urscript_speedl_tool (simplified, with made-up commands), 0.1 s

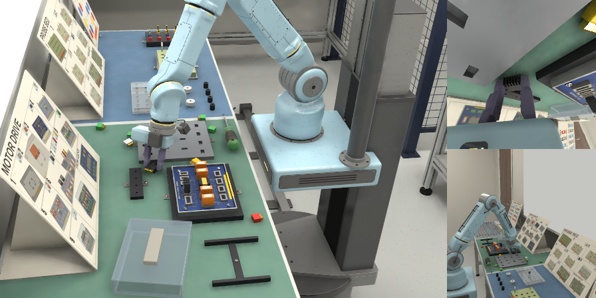R -140 836 1207, -11 96 -25, 91 0 -40, 27. Base. Camera 852, 2 54 84, 100 -4 0

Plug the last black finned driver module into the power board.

speedl(in_tool([-0.011, 0.000, -0.038, 0.00, 0.00, 0.00]), a=5)
rq_move(255)
set_base([0.000, 0.000, 0.00])
